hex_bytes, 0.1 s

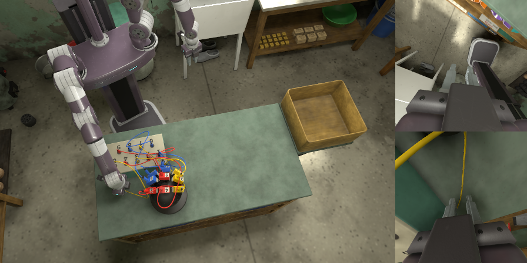R -360 1393 307, -2 100 1, -8 1 -100, 26. L -24 1195 946, -1 100 0, -85 -1 -52, 26. Base. Camera 1446, 1 91 41, 100 -1 0

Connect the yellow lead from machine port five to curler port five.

805802810800800800B857FC7FE800800800800B84800800800
